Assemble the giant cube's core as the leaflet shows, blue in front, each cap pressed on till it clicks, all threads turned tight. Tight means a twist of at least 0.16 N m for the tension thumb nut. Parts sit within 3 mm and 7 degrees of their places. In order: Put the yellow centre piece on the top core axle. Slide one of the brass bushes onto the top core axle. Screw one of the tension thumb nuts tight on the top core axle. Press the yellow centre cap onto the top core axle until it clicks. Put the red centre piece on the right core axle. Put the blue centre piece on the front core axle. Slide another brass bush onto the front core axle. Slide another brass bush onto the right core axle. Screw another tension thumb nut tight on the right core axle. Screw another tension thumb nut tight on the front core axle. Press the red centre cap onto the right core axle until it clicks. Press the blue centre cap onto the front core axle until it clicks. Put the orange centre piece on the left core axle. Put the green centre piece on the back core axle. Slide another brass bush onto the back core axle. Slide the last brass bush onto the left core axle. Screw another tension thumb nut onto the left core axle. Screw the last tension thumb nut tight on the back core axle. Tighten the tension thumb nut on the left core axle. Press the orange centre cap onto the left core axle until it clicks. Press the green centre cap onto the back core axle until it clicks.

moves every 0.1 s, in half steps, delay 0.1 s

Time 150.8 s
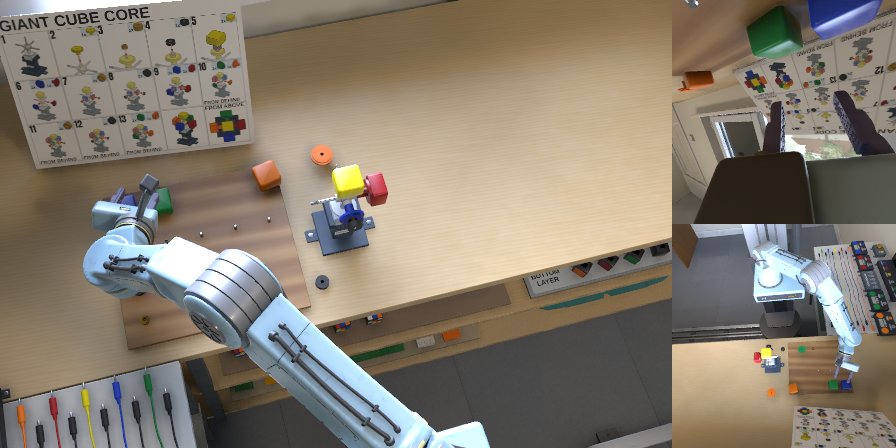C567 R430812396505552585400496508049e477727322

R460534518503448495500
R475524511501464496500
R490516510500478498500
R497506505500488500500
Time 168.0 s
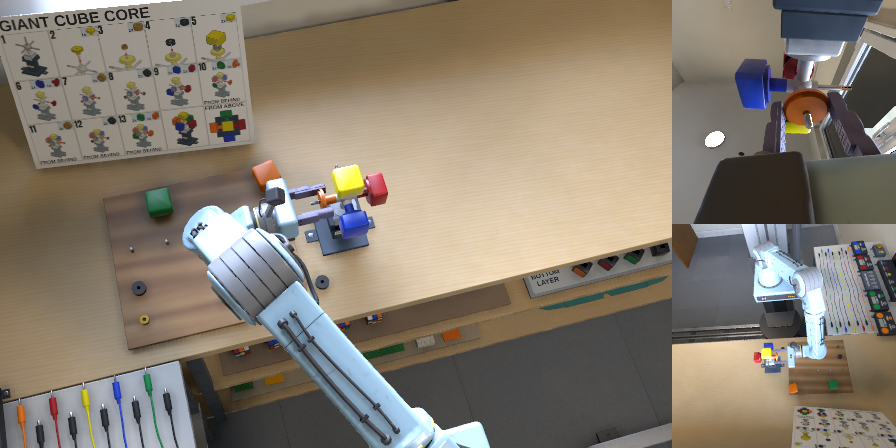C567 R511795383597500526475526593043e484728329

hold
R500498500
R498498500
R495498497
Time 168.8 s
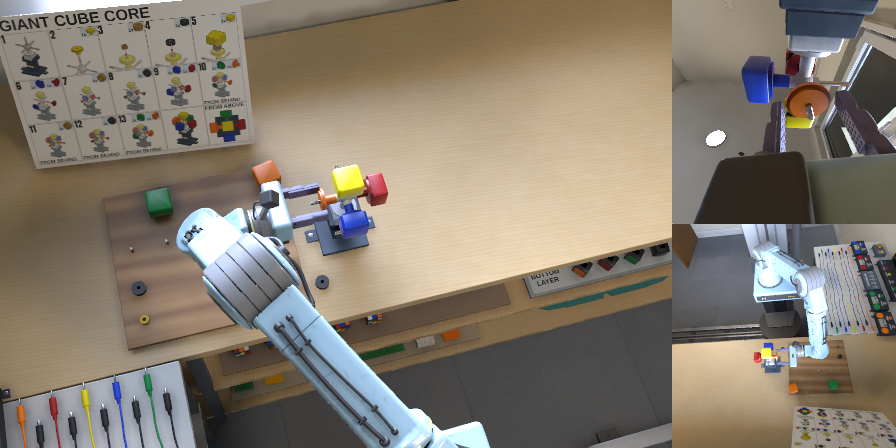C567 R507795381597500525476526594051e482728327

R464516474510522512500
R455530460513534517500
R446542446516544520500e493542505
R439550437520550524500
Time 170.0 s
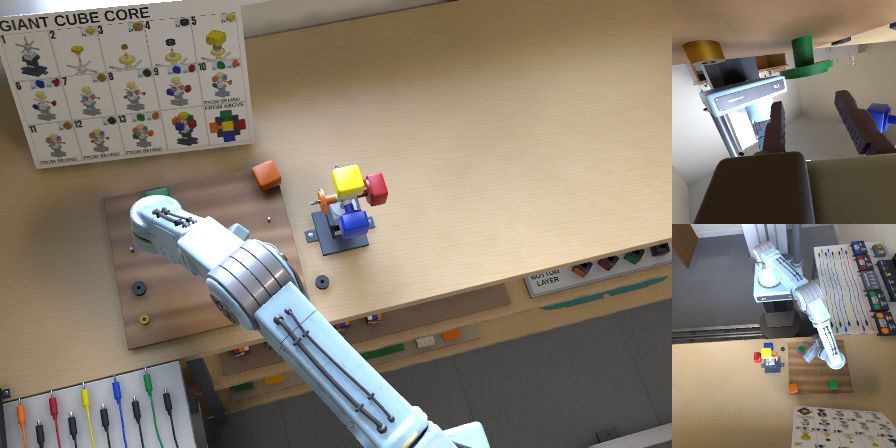C567 R479818353579541455550500587051e482744333

hold
hold
R500500500
hold
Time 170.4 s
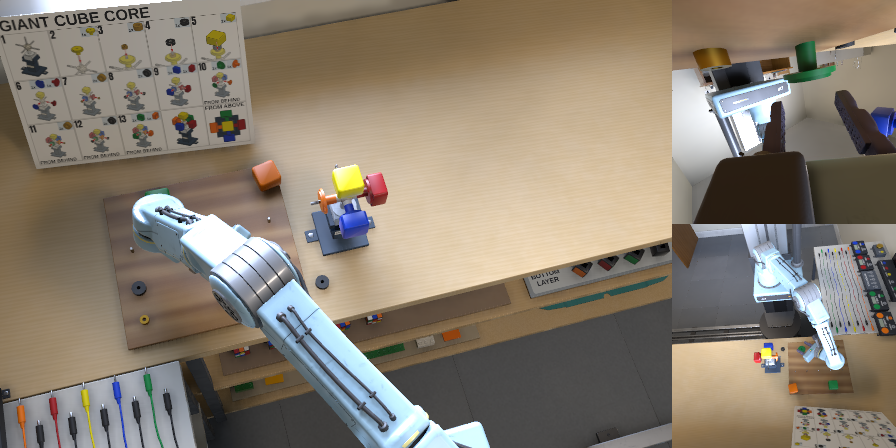C567 R478819353578542454550500586051e483744333

hold
hold
R502508502
R503518505
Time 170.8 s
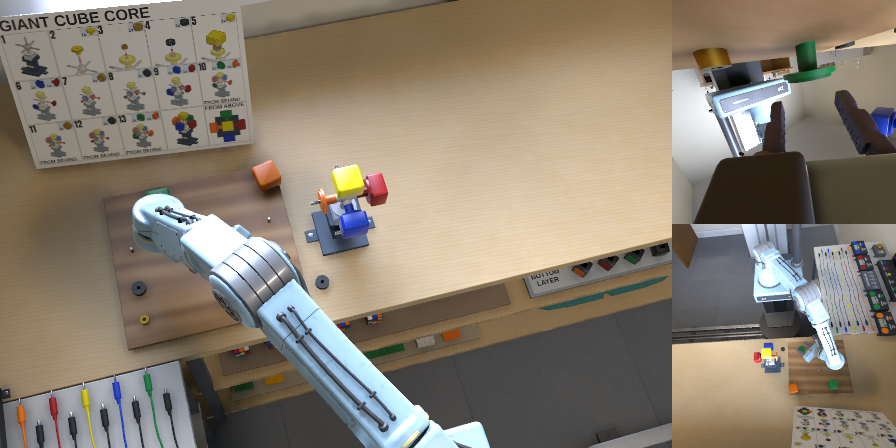C567 R478819353578542454550500586051e483744333

R501528504
R500528502
R500522502
R502516502502500500478
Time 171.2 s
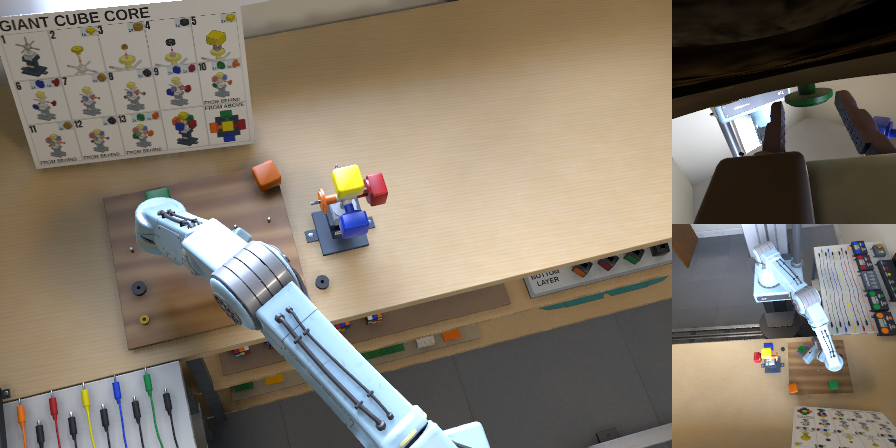C567 R478824354578542454550500586051e483749333

R504510503
R502502502500500500500
hold
hold
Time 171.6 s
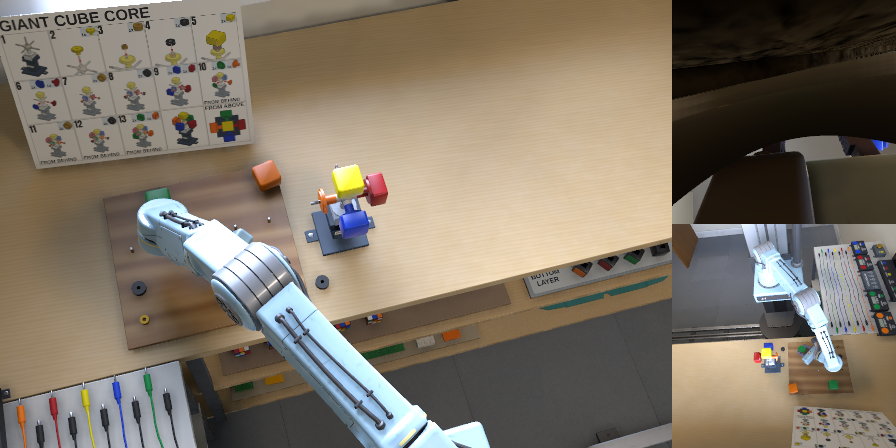C567 R479826354578542454550500586042e483751334

hold
R500490500
R500482500502502498500
R500480502513510496500
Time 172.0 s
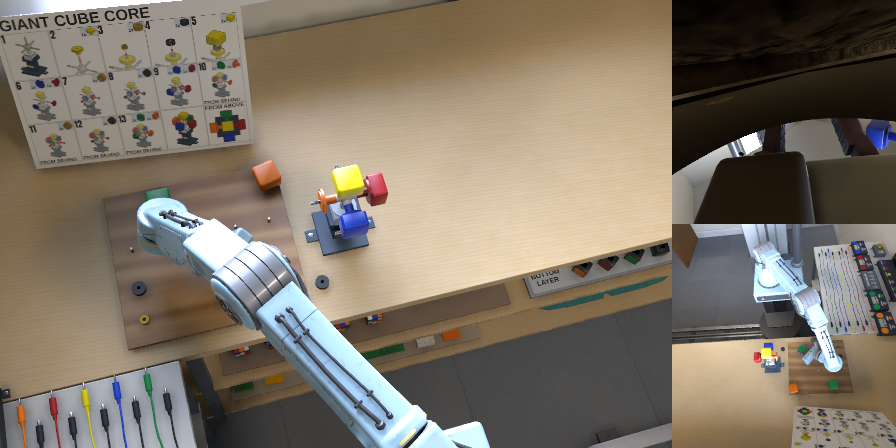C567 R479824354578542454550500586042e483750334

R499486506524518493500
R500484512537528487500
R498480518546538483500
R499478524551542480500
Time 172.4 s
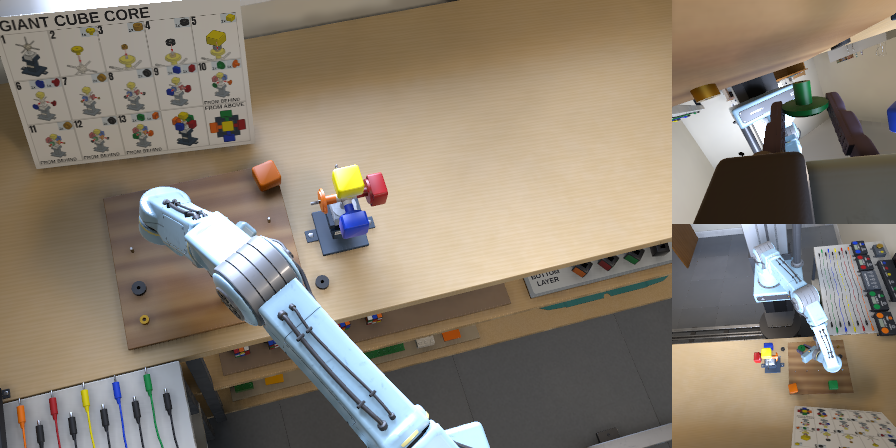C567 R479821356574547451563478574042e484746334

R500478529549542479500
R504476531549544479500e516480511
R505476536549546479500e520480512
R507474538547548477500
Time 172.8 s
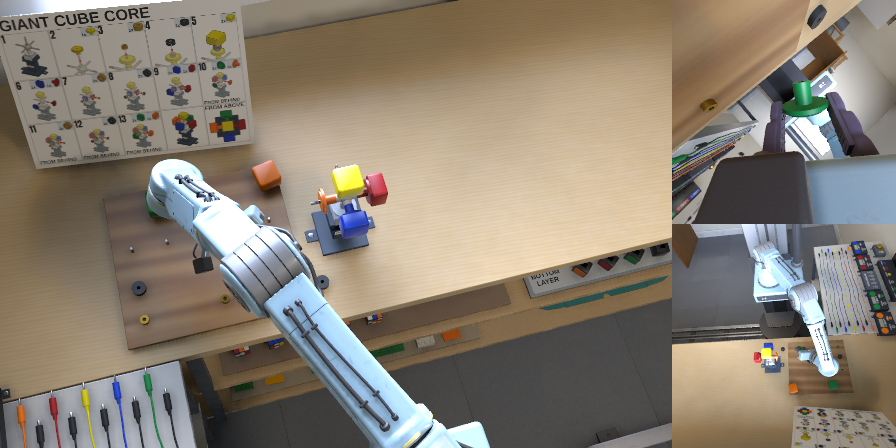C567 R479816362565555447576446536042e486742336

R507474538546550476500
R509474538543550478500
R510472541544550476500
R512472541542550476500
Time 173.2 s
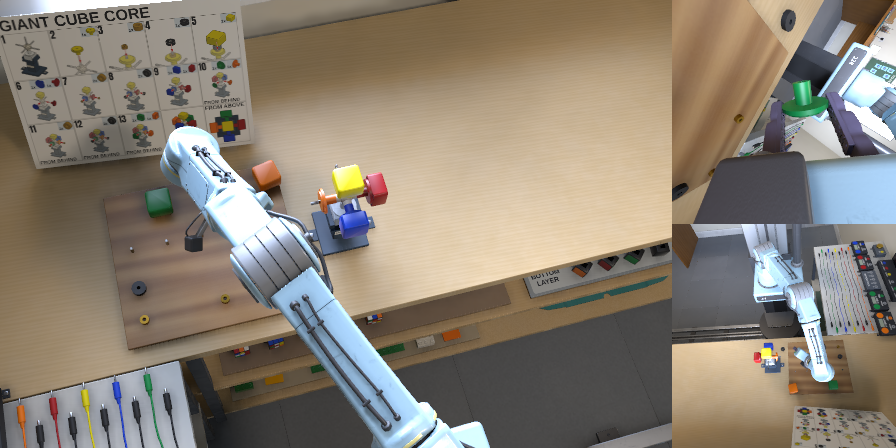C567 R481810371555563445569429487042e490739338

R514472544542554476500
R516470544540554475500
R516468542537554477500
R516468540535556476500
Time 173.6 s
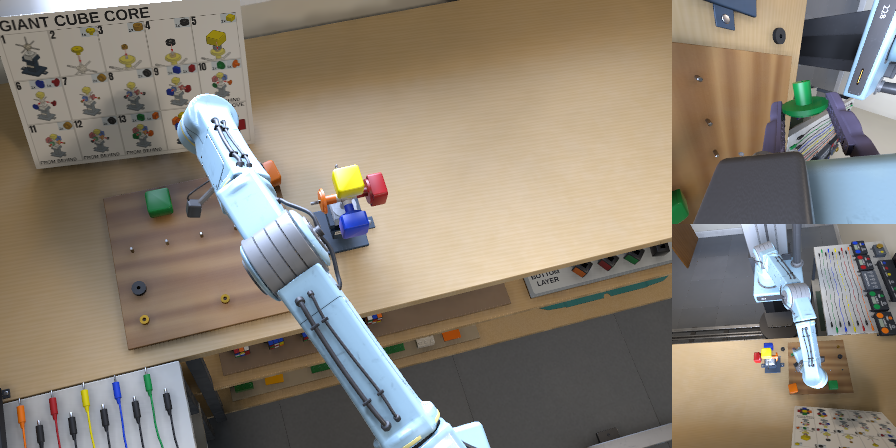C567 R484804380545570445540429442042e493737340

R520468541533556476500
R522468541533558476500
R521468537531558476500
R524466535531558478500
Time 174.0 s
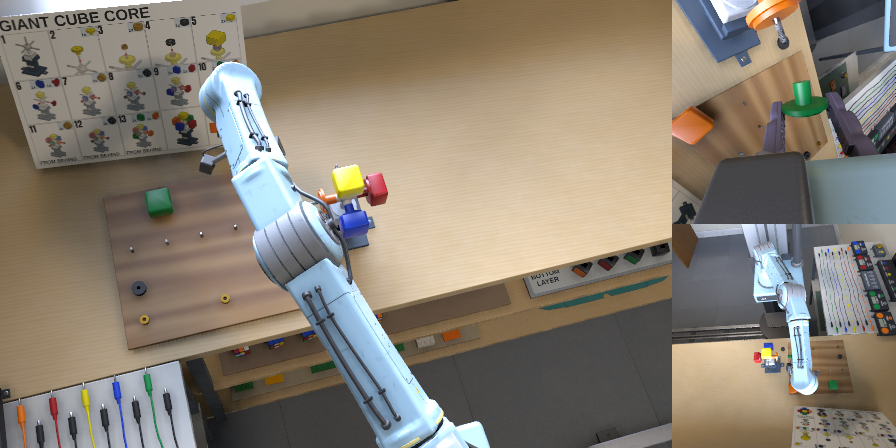C567 R488796389535577447497444417042e497735342

R525468536529558477500
R527466536529562477500
R530470535527562479500
R534472535525562478500
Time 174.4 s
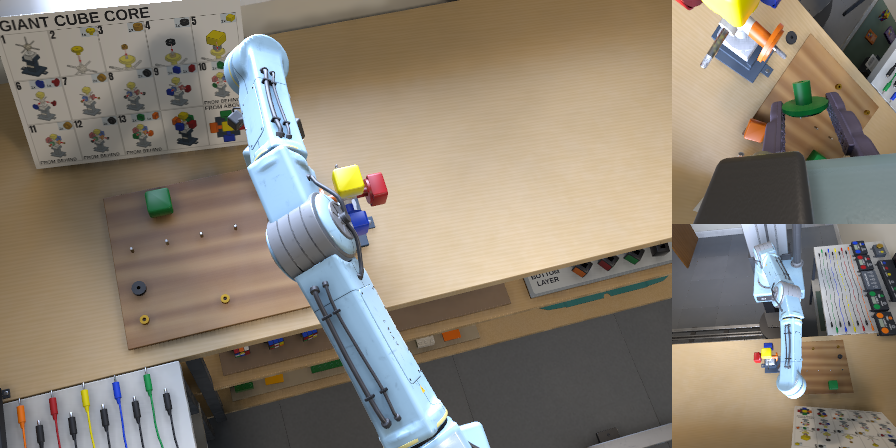C567 R493789397525583450451467420042e501733345

R537476538522562480500
R547482540522562480500
R557486542522562480500
R563498543518554483500
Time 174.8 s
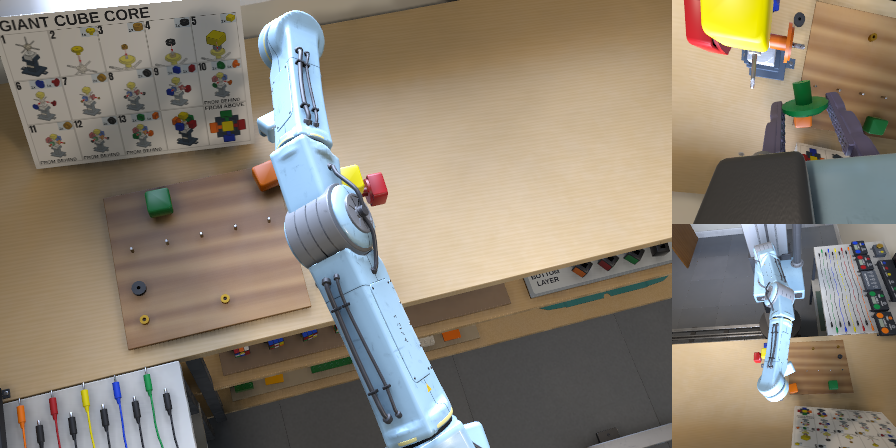C567 R503785405516588455415489448042e508732348

R567510544513544486500
R553514531507526493500
R533512517505512497500
R513508507
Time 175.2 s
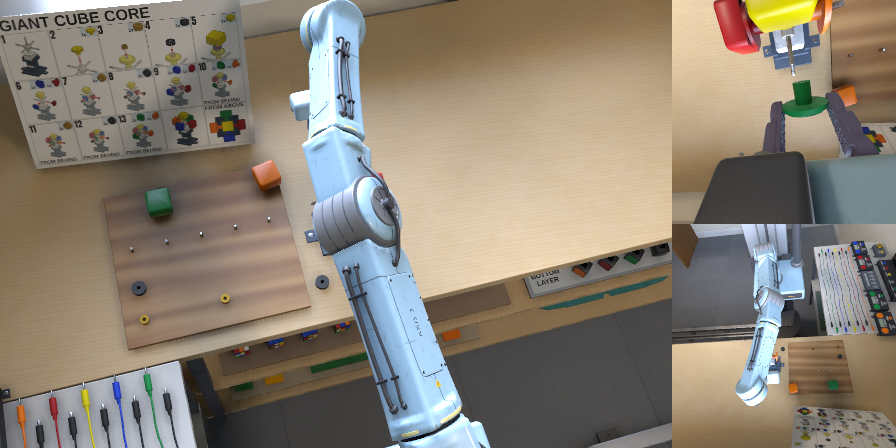C567 R515786413511590458404499473042e517736353

R504504503
R500500500500500500500
hold
hold
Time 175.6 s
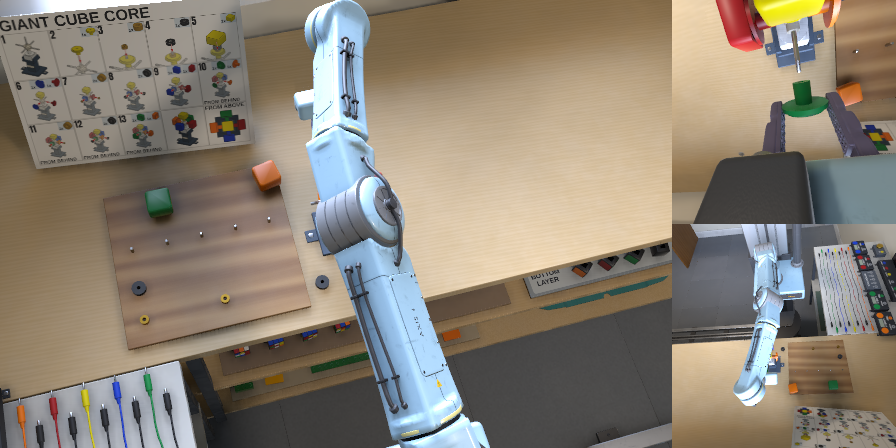C567 R516787414511591459403500474042e518737353

hold
hold
hold
hold
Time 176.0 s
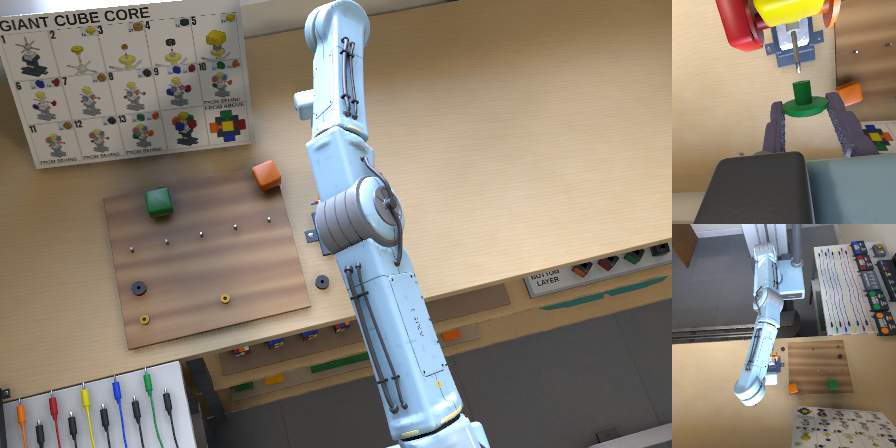C567 R516787413511591459403500474042e518737353

hold
hold
R500516500
R500530500
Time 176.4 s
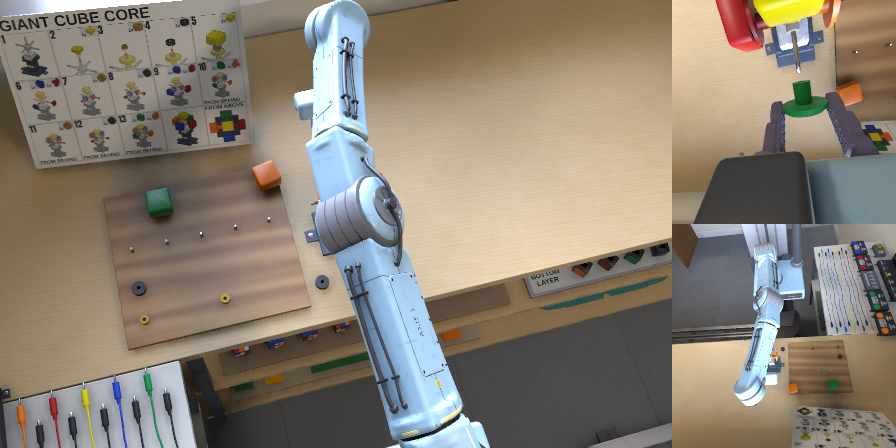C567 R516787414511591459403500474042e518737353

R500542498
R500540498
R501534496
R501524496
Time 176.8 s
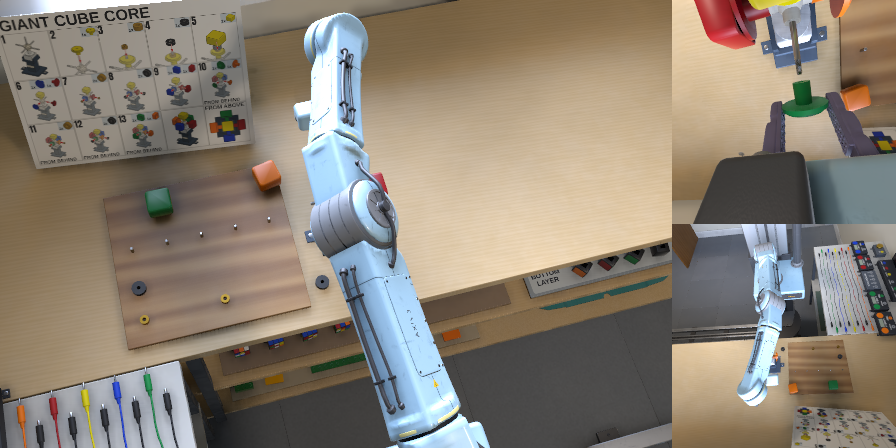C567 R516796413511590459403500474042e516740353

R502512492
R502504490
R502498490
R502498490
